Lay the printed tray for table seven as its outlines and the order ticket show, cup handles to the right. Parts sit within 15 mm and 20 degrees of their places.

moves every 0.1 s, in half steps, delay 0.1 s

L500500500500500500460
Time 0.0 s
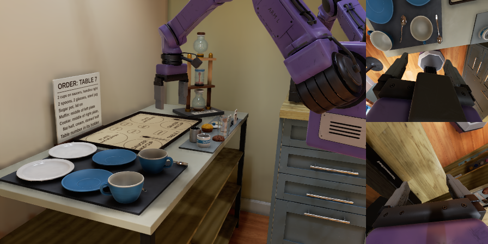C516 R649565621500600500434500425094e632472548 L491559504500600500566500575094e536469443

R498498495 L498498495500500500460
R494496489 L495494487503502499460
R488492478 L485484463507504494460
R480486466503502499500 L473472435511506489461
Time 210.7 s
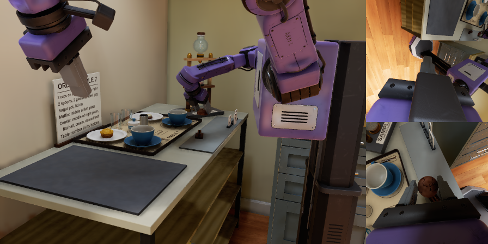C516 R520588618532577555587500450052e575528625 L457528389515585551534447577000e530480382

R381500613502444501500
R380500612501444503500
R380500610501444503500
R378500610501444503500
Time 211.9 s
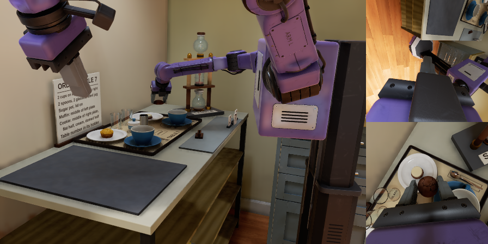C516 R466588668480577560595500531052e558531621 L457528389515585551534447577000e530480382

R427568561501460503500
R456568538503472503500
R476550520
R490528509503492503500
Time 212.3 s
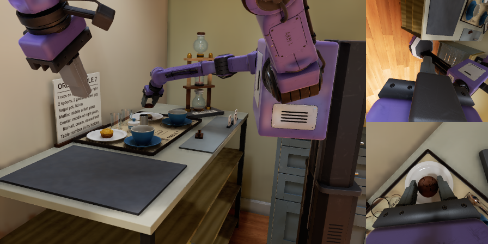C516 R453598679467578554585500552052e545536615 L457528389515585551534447577000e530480382

hold
R499504502
hold
hold
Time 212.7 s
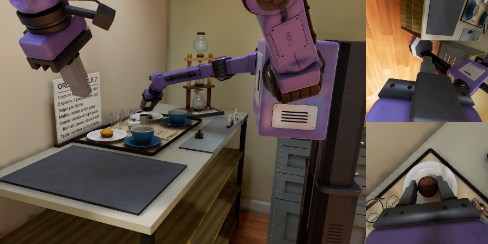C516 R452601680464576554583500555052e544538613 L457528389515585551534447577000e530480382

hold
R500516500
R500530500
R500538500
R500532500500500500514
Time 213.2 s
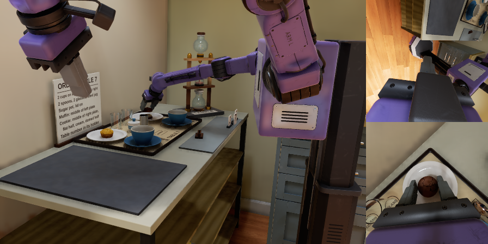C516 R452604680464576554583500555052e542539612 L457528389515585551534447577000e530480382

R501520498
hold
hold
R500500500
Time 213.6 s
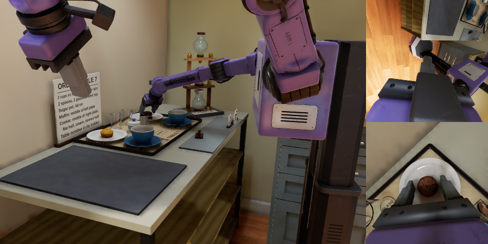C516 R452607680464576554583500555066e541540612 L457528389515585551534447577000e530480382

hold
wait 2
R502490496
R505476493498500499500e518494514
R511444485496502498500
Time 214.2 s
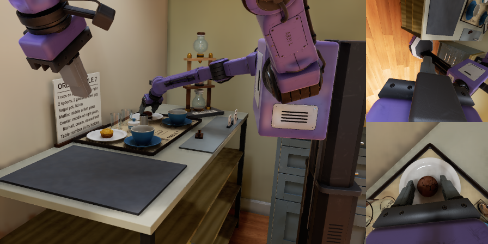C516 R452607680464576554583500555066e542540612 L457528389515585551534447577000e530480382

R521416476492506499500
R540410452483512499500
R565426427475518498500
R588456404468522498500
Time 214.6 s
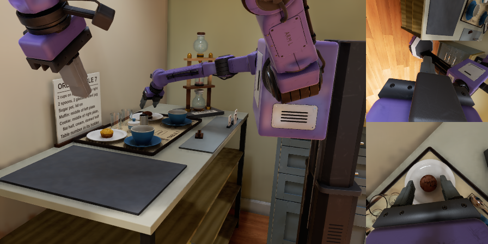C516 R455595675466579551585503552066e553533619 L457528389515585551534447577000e530480382

R602482391465526496497
R607502384463526495496
R610508381464528494500
R611512379464528492497
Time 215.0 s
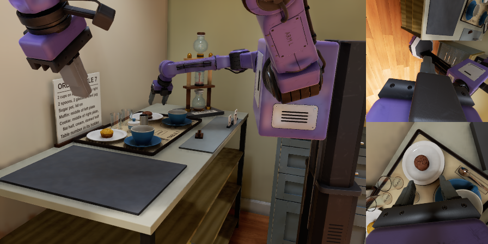C516 R470591659473588540591510539062e569529624 L457528389515585551534447577000e530480382

R611510379465530490500
R611510379465530490497
R611510379466530488500
R613510380467530486497
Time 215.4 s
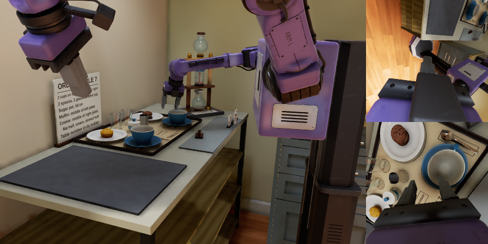C516 R488592640482595527597512522056e582526625 L457528389515585551534447577000e530480382

R611510379467530486500
R611508379468530484497e564482492 Le500500500
R610510381469530485500
R605516388474528485497
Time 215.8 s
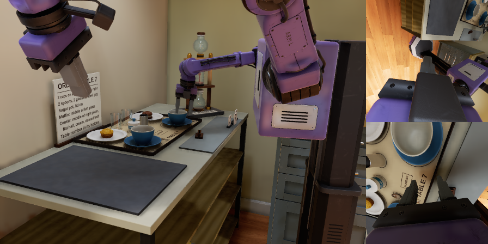C516 R505594620491599512600508504050e593523624 L457528389515585551534447577000e530480382

R594524400478524486500
R568530426483518489497
R540532456
R517524481493506495497
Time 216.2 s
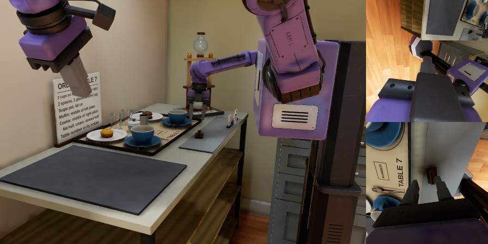C516 R518596606498600503600502492044e599522622 L457528389515585551534447577000e530480382

hold
hold
hold
R503500499
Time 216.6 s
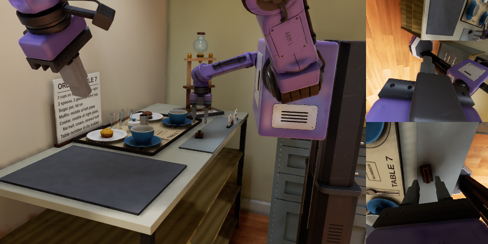C516 R520599604500600500599500489041e599522622 L457528389515585551534447577000e530480382

hold
hold
R500500500
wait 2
R500518500
R500538500
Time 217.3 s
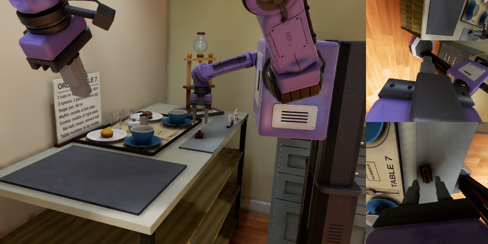C516 R520599604500600500599500489041e599522622 L457528389515585551534447577000e530480382

R502560501500498500500
R502568501
R499558502
R500542500
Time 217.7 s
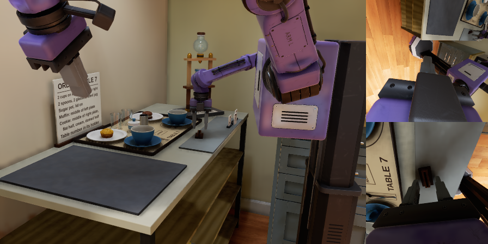C516 R520608604500600500599500490041e596523623 L457528389515585551534447577000e530480382

R500522500
R500510500
hold
R500500500500500500460
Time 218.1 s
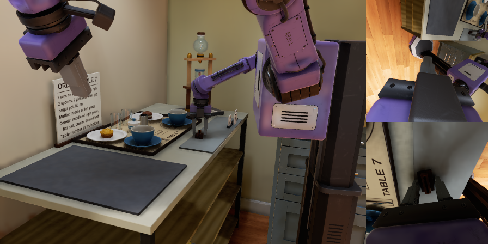C516 R520612604500600500600500490041e595524623 L457528389515585551534447577000e530480382

hold
hold
hold
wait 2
R500492500
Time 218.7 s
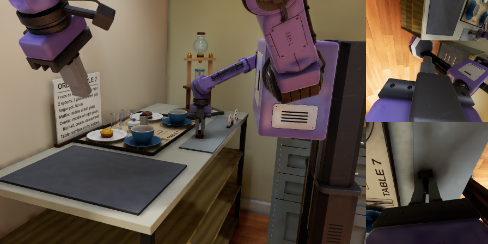C516 R520612604500600500600500490014e595524623 L457528389515585551534447577000e530480382

R500478500
R497446501500502500500
R490420504500504500500
R454424516500510500500
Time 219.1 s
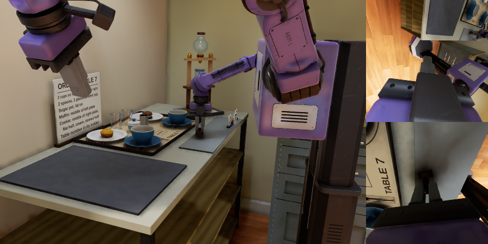C516 R520606604500600500599500489014e597523623 L457528389515585551534447577000e530480382

R415448527500518500500
R378482538500522500500
R360506544500526500500
R353518545502526501500
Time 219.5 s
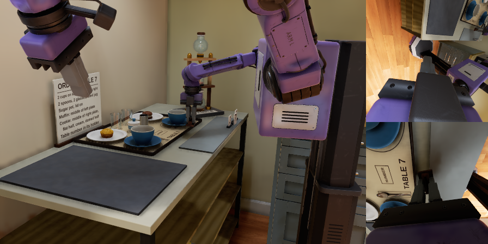C516 R507600609500600500598500481014e589525624 L457528389515585551535447577000e530480382

R356522544502526501500e370536489
R364524541502524501500
R378526538501522503500
R410528528501516503500
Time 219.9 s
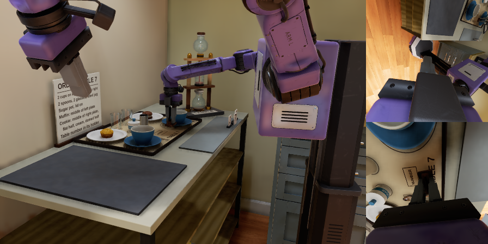C516 R482604616501600499594499466014e563531623 L457528389515585551535447577000e530480382

R445526518
R476520510
hold
hold
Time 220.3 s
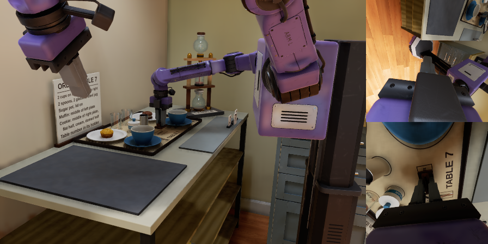C516 R475607619500600500593500462014e557533621 L457528389515585551534447577000e530480382

hold
hold
R500516500
R500530500
R500536500
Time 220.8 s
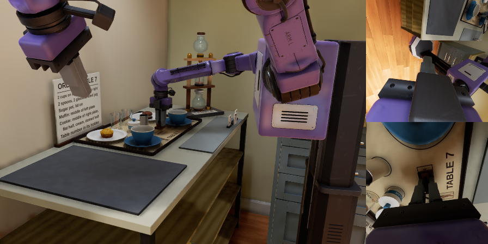C516 R475608619500600500593500462014e557533620 L457528389515585551534447577000e530480382

R500530500500500500520
R498518499
R500510500
hold
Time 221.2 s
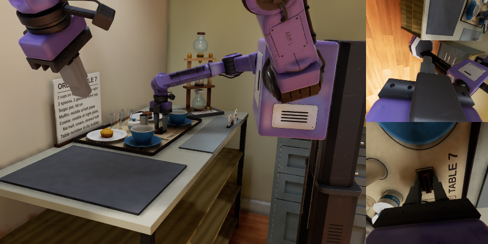C516 R475613619500600500593500462034e556535620 L457528389515585551534447577000e530480382

hold
hold
R500486500
R502470501
R513438505
